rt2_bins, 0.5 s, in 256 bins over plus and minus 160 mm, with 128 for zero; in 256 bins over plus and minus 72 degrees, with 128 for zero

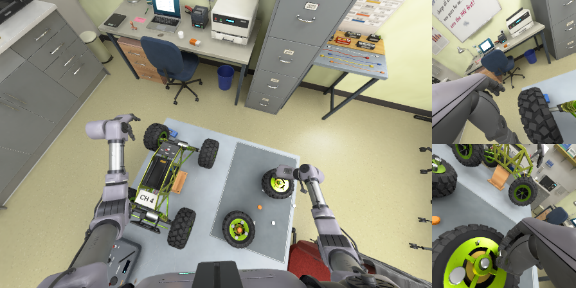R 336 -388 858, -1 -1 -100, 39 92 -1, 10, tips 15 35 124, 22 59 125, 5 59 125, -12 42 56, -28 40 51. L 593 424 1073, 0 0 -100, -100 0 0, 96, tips 15 12 123, 26 -105 124, 5 -106 125, -16 -106 122, -40 -102 103. Base. Camera 216 -2 1773, 36 -1 -93, -4 -100 0

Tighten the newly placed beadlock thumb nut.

0 129 129 127 128 128 32 255 128 128 128 128 128 128 128 128 128 128 128 128 128 128 128 128 128 128 128 128 128 0 128 128 128 128 128 128 128 128 128 128 128 128 128 128 128 128 128 128
